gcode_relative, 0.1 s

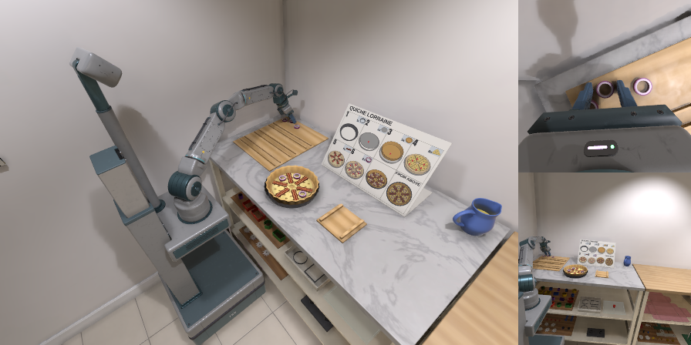R 810 149 25, 40 -14 -90, -34 -94 0, 45. Base. Camera -109 -882 820, 40 64 -65, 80 -60 -10

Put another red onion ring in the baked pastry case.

G91 G1 X0.0 Y0.0 Z0.0 A0.0 B0.0 C0.0 S28.8
